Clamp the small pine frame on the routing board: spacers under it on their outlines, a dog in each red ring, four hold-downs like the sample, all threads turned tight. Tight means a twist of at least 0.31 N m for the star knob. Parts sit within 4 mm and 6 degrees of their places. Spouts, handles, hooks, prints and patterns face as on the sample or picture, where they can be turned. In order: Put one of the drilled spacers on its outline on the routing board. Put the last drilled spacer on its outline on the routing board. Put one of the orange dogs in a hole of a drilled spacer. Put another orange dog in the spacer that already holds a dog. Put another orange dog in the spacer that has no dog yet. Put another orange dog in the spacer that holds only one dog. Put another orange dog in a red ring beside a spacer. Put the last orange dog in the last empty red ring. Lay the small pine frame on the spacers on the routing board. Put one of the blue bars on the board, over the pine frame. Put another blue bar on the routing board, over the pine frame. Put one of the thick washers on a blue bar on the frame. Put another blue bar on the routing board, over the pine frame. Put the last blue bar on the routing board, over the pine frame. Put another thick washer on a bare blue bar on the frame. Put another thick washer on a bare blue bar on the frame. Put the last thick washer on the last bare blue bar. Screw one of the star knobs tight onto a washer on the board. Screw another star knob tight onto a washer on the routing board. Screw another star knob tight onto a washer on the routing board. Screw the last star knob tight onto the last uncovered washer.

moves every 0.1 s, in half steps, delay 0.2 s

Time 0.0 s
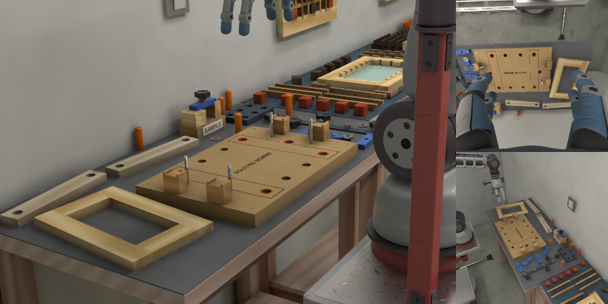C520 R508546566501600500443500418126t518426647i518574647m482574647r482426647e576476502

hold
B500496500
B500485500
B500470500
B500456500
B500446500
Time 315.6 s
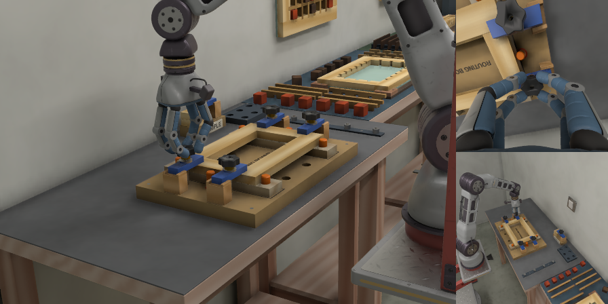C520 R471607575501600500419500441014t519484645i518515645m482516645r482484645e552499560

R500500500500620500500
R502500501500620500500
R502500501500620500500
R502500501500620500500
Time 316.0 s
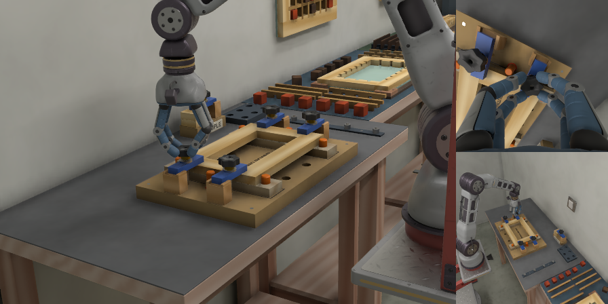C520 R471607575501600500403501523014t519484645i518515645m482516645r482484645e552499560

R500500500500620500500
R502500501500622500500
R502500501500622500500
R502500501500620500500
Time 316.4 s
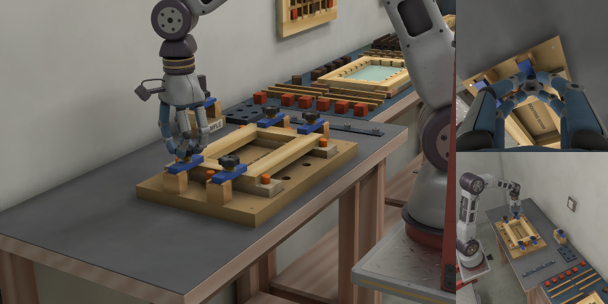C520 R470607575501600500455500589014t519484645i518515645m482516645r482484645e552499560

R500500500500620500500
R500500500500620500500
R500500500500620500500
R500500500500620500500
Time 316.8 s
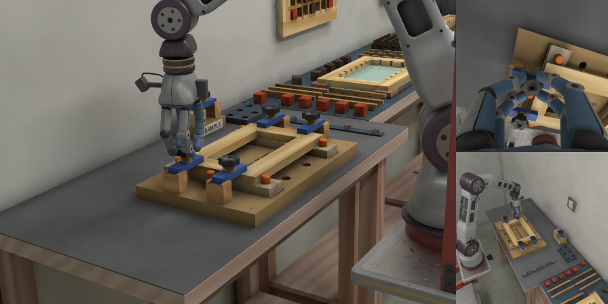C520 R471607575501600500540500592014t519484645i518515645m482516645r482484645e552499560

R500500500500620500500
R500502500500618500500
R500502500500582500500
R500500500500536500500
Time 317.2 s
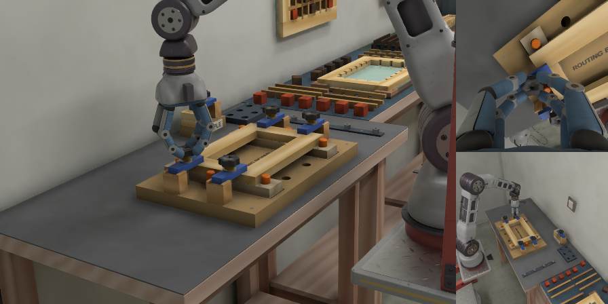C520 R471607575501600500596499529014t519484645i518515645m482516645r482484645e552499560

Rt500505498i500490496m500489496r500511496
Ri500491497m500490497r500510496
Rt500504498i500492497m500491497r500509497
R500500500500496500500t500502499i500497499m500496499r500504499
R500502500500494500500t499500500i500500499m500500499r500501500
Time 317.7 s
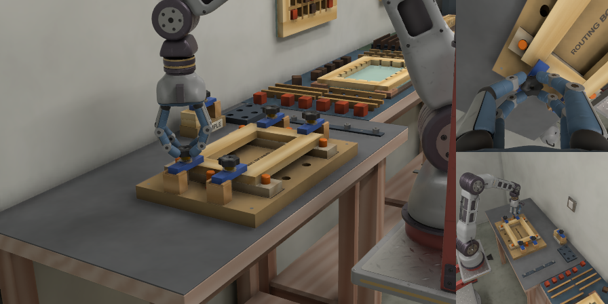C520 R471607575500600500600500503014t519484645i518515645m482516645r482484645e552499560

R500502500500484500500t500499500i500501500m500501500r500499500
R500502500500472500500
R500500500500440500500t500499500m500501500r500499500
R500500500500404500500t500497500i500502500m500502500r500498500
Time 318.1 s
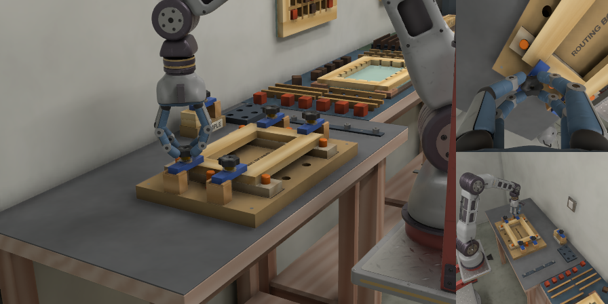C520 R471607575500600500600500507017t519484645i518516645m482517645r482483645e552499560

R500500500500384500500t500493500i500507500m500507500r500495500
R500500500500380500500t500491501i500508500m500509500r500493500
R500500500500378500500t500494501i500507501m500507501r500494501
R500500500500378500500t500498501i500503501m500503501r500497501
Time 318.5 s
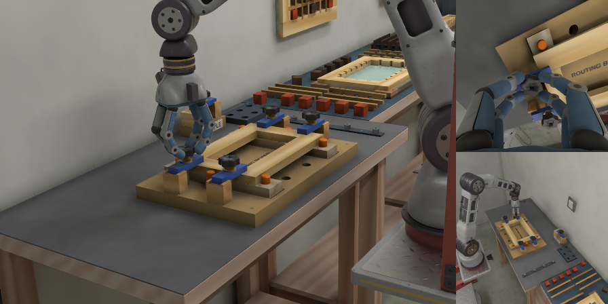C520 R471607575501600500577500564024t519480645i518520645m482520645r482480646e552499560

R500500500500378500500m500500501
R500500500499378502500
R500500500499378502500
R500500500500380500500
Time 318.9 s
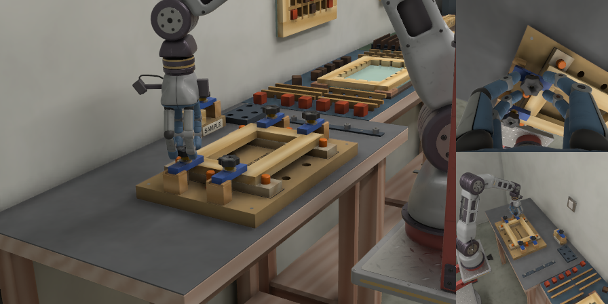C520 R471607575501600500499500600035t519474646i518526646m482526646r482474646e552499560

R500500500500380500500
R500500500500378500500
R500500500500378500500
R500500500500378500500
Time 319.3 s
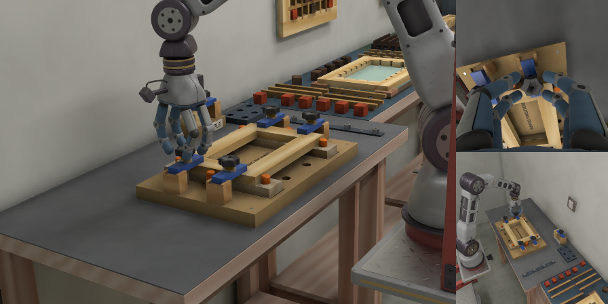C520 R471607575501600500423501564035t519474646i518525646m482526647r482474646e552499560

R500500500500380500500
R500500500500380500500
R500500500500378500500
R500500500500378500500
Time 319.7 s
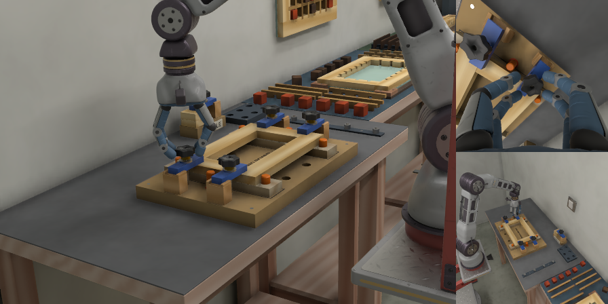C520 R471607575501600500400501491035t519474646i518525646m482525647r482474646e552499560

R500500500500378500500
R500500500500378500500
R500500500500380500500
R500500500500380500500
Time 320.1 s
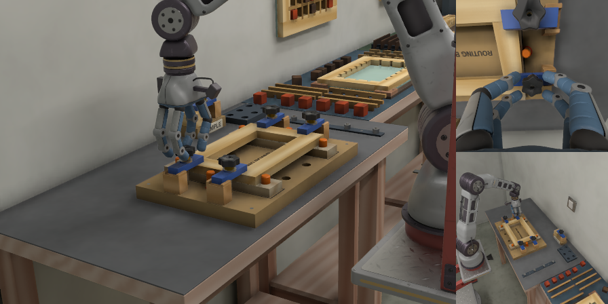C520 R471607575501600500452500412035t519474646i518525646m482525647r482474646e552499560

R500500500500378500500
R500500500500378500500
R500500500500378500500
R500500500500382500500
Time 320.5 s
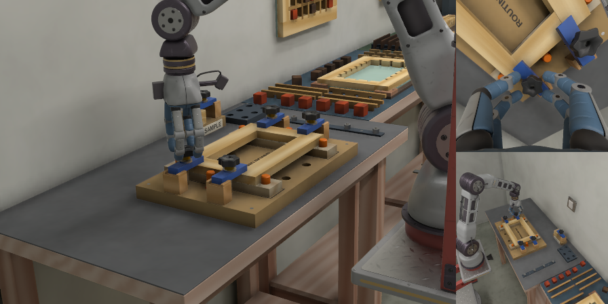C520 R471607575501600500537500407035t519474646i518525646m482525647r482474646e552499560

R500500500500418500500
R500500500500464500500
hold
hold
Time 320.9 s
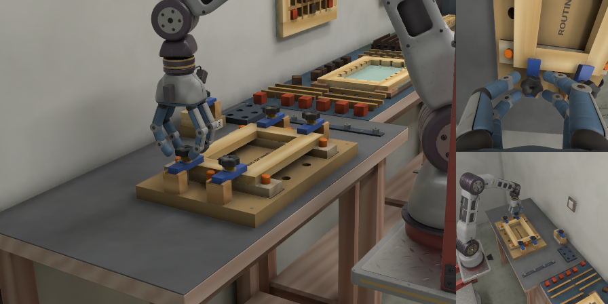C520 R471607575501600500592499460035t519474646i518525646m482525647r482474646e552499560

R500500500500506500500m500499500r500501500
R500500500500512500500t499504500i500496500m500495500r500504500
R500500500500526500500t499507500i500492500m500492500r500508500
R500500500500544500500t500510500i500490500m500490500r500510500
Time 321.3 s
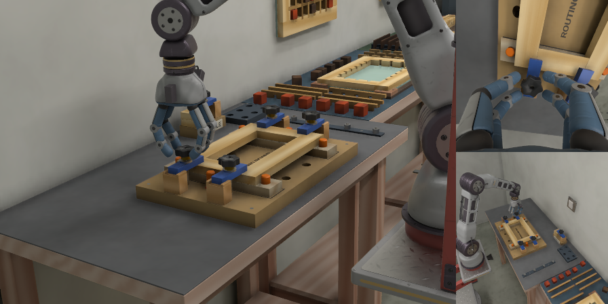C520 R471607575501600500592499462035t519474646i518525646m482525647r482474646e552499560

R500500500500574500500t500506500i500494500m500495500r500505500
R500500500500602500500t500504500i500495500m500500499r500505500
R500500500500618500500t500502499i500497499m500495498r500504499
R500500500500620500500t500506497i500491496m500488495r500510496
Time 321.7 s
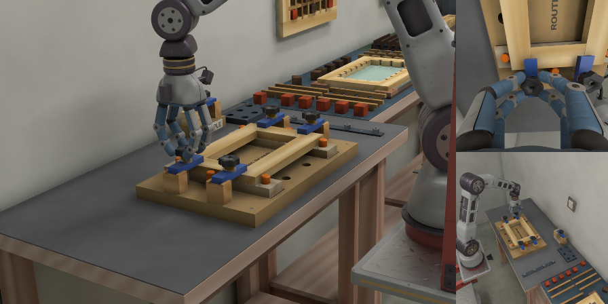C520 R471607575501600500575499434018t518483647i518517647m482518647r482482647e552499560

R500500500500620500500t500510496i500485494m500482494r500515494
R500500500500620500500t500510496i500484494m500483494r500515494
R500500500500620500500i500485494r500515494
R500500500500620500500
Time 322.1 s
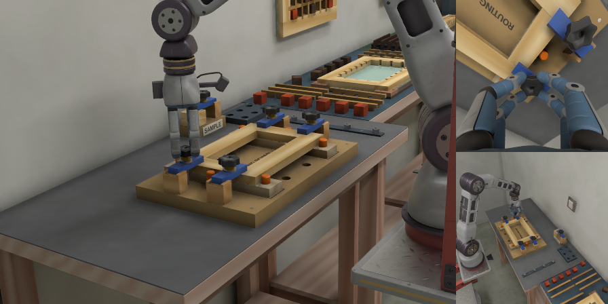C520 R471607575501600500500500400015t518484646i518516646m482516646r482484646e552499560

R500500500500620500500
R500500500500622500500
R500500500500622500500
R500500500500620500500
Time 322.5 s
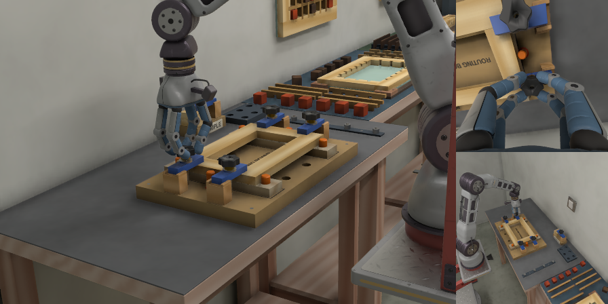C520 R471607575500600500424501436014t519485646i518515646m482515646r482484646e552499560

R500500500500620500500
R500500500500620500500
R502500501500620500500
R502500501500620500500
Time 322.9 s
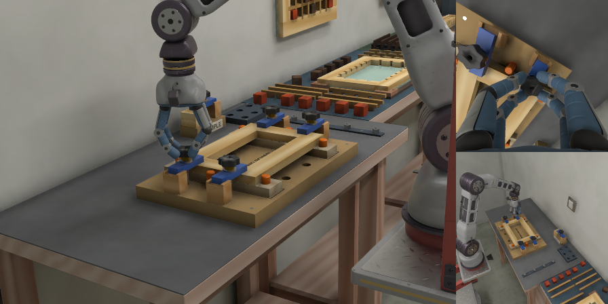C520 R471607575501600500402501517014t519485646i518515646m482515646r482484646e552499560

R500500500500620500500
R500500500500620500500
R500500500500620500500
R500500500500622500500
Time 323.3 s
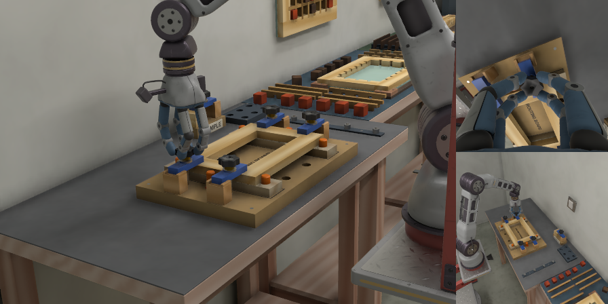C520 R471607575501600500449500586014t519485646i518515646m482515646r482484646e552499560

R500500500500622500500
R500500500500620500500
R500500500500620500500
R500500500500620500500
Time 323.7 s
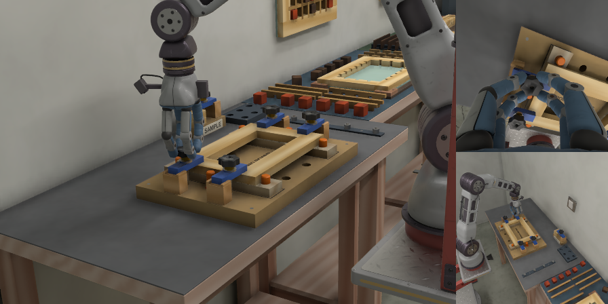C520 R471607575501600500523500597014t519485646i518515646m482515646r482484646e551499560

R500500500500620500500
R500500500500612500500
R500498500500572500500
R500498500500528500500m500486495
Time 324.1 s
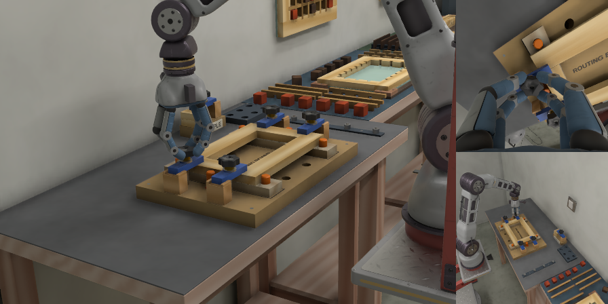C520 R471607575501600500594499535014t519485646i518515646m482515646r482484646e552499560

hold
hold
hold
hold
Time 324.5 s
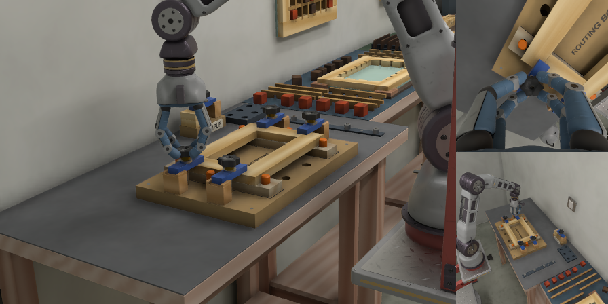C520 R471607575501600499600499504014t519485646i518515646m482515646r482484646e552499560

R500500500500498500500t500505498i500493497m500493497r500508497
R500500500500492500500t500499500i500499500m500499500r500501500
R500500500500482500500i500501500m500501500r500499500
R500500500500466500500t500499500
R500500500502432501500t500499500i500500499m500501500r500500499
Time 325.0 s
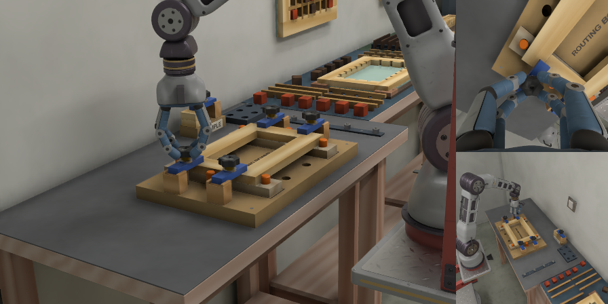C520 R471607575501600499600499508017t519484646i518516646m482516646r482483647e552499560

R500500500502400501500i500501500m500501500r500499500
R500500500500384500500t500495500i500505500m500506500r500495500
R500500500500380500500t499491500i500509500m500510500r500492500
R500500500500378500500t499490500i500508500m500510500
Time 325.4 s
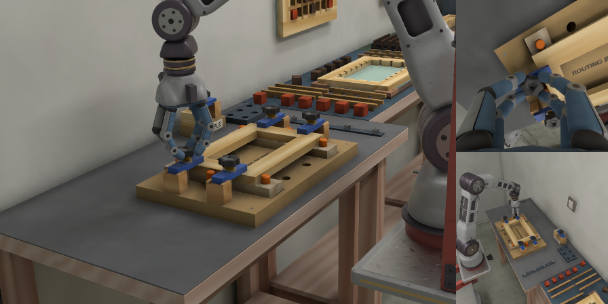C520 R471607575500600500581499559020t519482646i518518646m482517646r482481646e552499560

R500500500500378500500t500496500i500504500m500505500r500496500
R500500500500378500500m500501500r500499500
R500500500500378500500m500499500
R500500500500378500500
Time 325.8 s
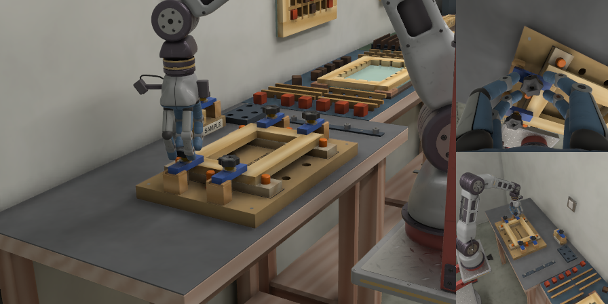C520 R471607575501600500506500600037t518473646i518526646m482527646r482474646e552499560

R500500500500378500500
R500500500500380500500
R500500500500380500500
R500500500500378500500
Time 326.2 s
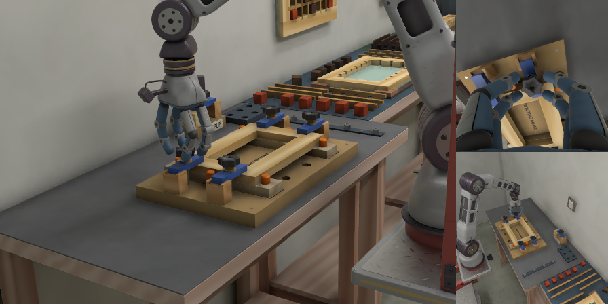C520 R471607575501600500427500568036t519474646i518526646m482526646r482474646e552499560

R500500500500378500500
R500500500500378500500
R500500500500378500500
R500500500500380500500
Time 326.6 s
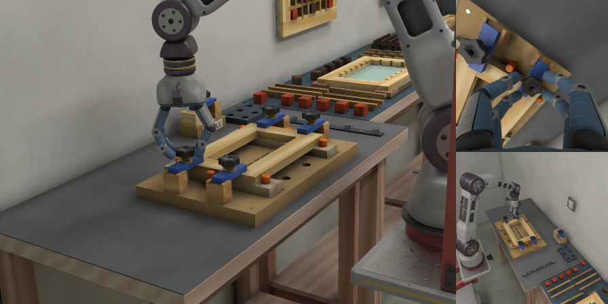C520 R471607575500600500401500487036t519474646i518526646m482526646r482474646e552499560

R500500500500380500500
R500500500500378500500
R500500500500378500500
R500500500500378500500
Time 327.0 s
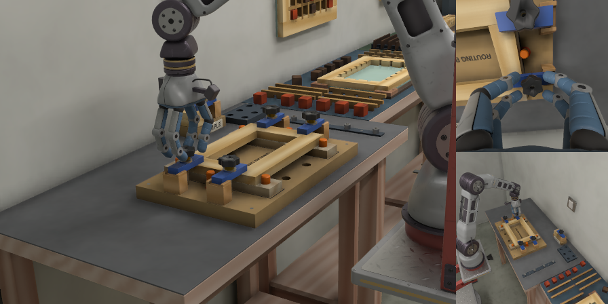C520 R471607575500600500437500422036t519474646i518526646m482526646r482474646e552499560

R500500500500378500500
R500500500500380500500
R500500500500380500500
R500500500500378500500
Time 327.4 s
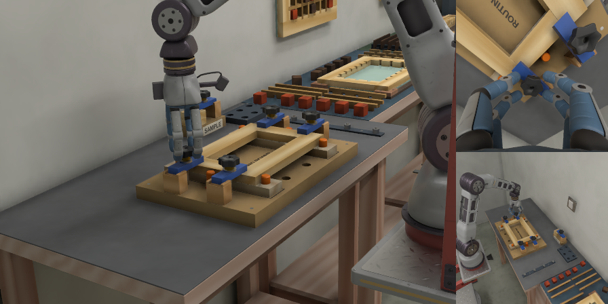C520 R471607575501600500531499405036t519474646i518526646m482526646r482474646e552499560

R500500500502386501500
R500500500502428501500
R500500500500472500500
hold
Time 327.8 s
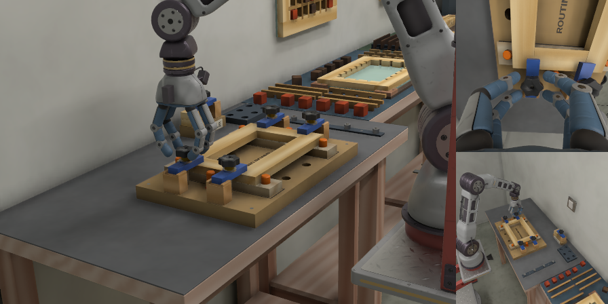C520 R471607575501600500591500458036t519474646i518526646m482526646r482474646e552499560

hold
R500500500500504500500i500499500m500499500r500502500
R500500500500510500500t500504500i500496500m500495500r500505500
R500500500500526500500t500507500i500492500m500492500r500508500
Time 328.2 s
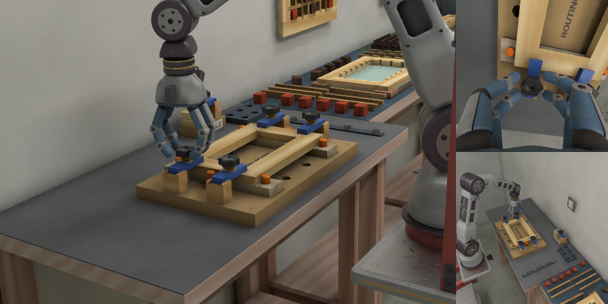C520 R471607575501600500593499463036t519474646i518526646m482526646r482474646e552499560

R500500500500544500500t500510500i500490500m500490500r500510500
R500500500500576500500t500509500i500491500m500496500r500505500
R500500500500604500500t500503500i500496500m500495500r500505500
R500500500500616500500i500498499m500496499r500503499
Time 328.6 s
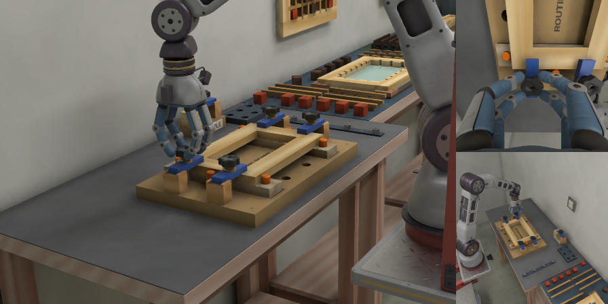C520 R471607575501600500581499441019t519482646i518518646m482518647r482482647e552499560

R500500500500620500500t500504498i500492497m500490497r500510497
R500500500500620500500t500509496i500486494m500484494r500515494
R500500500500620500500t500510496i500484494m500483493r500517493
R500500500500620500500r500516493
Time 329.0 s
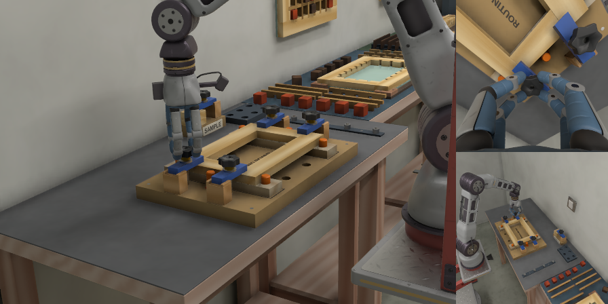C520 R471607575501600500510500401017t519484646i518516646m482517647r482484647e552499560

R500498500500620500500i500486494
R500498500500620500500m500485494
R500498500500620500500
R500498500500622500500
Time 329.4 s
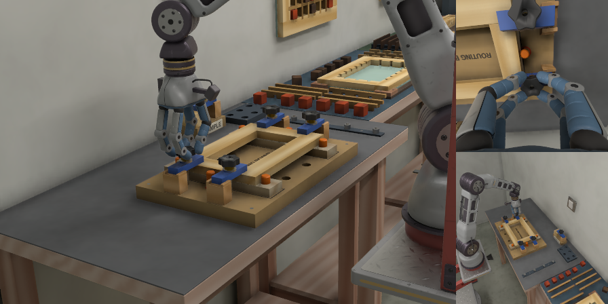C520 R471607575501600500431501428015t519484646i518515646m482516646r482485646e552499560

R500498500500622500500
R500500500500620500500
R500500500500620500500
R500498500500620500500
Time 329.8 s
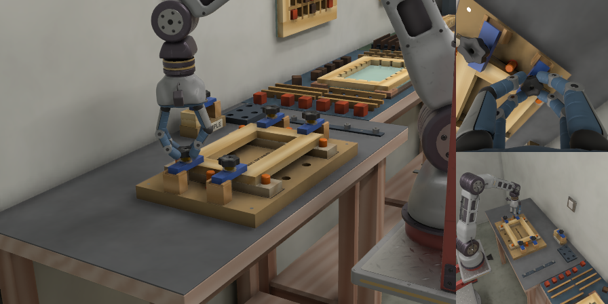C520 R471607575501600500400501496015t519484646i518515646m482516646r482485646e552499560

R500498500500620500500
R500498500500620500500
R500498500500620500500
R500498500500620500500
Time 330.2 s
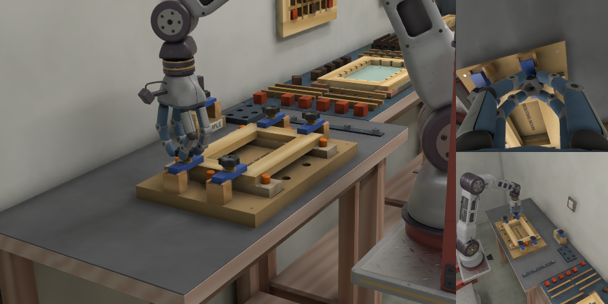C520 R471608575501600500432501573015t519484646i518515646m482516646r482485646e551499560

R500498500500622500500
R500498500500622500500
R500498500500620500500
R500498500500620500500
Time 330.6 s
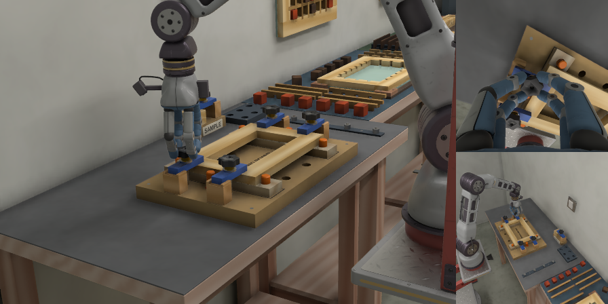C520 R471608575501600500513500599015t519484646i518515646m482516646r482485646e551499560

R500498500500620500500
R500498500500620500500
R500498500500612500500
R500498500501572498500
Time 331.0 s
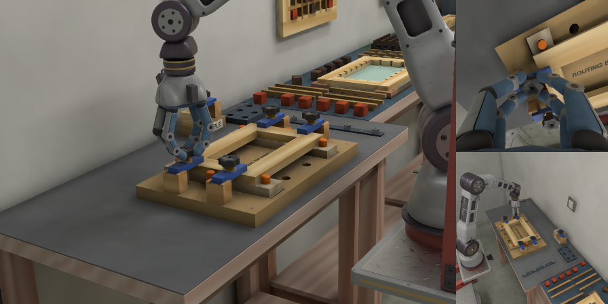C520 R471608575501600499589500545015t519484646i518515646m482516646r482485646e552499560

R500498500501528498500
hold
hold
hold
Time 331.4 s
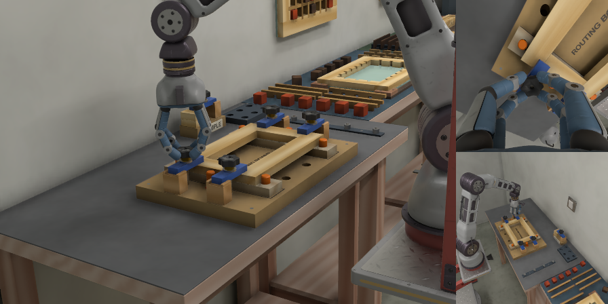C520 R471608575501600500600499504015t519484646i518515646m482516646r482485646e551499560

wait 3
R500496500
hold
hold
R500498500500498500500t500505498i500493497m500492497r500508497
R500496500500492500500t500499500i500499500m500499500r500501500
R500496500500482500500i500501500m500501500r500499500
R500498500500468500500t500499500
R500498500500436500500t500499500m500501500r500500499
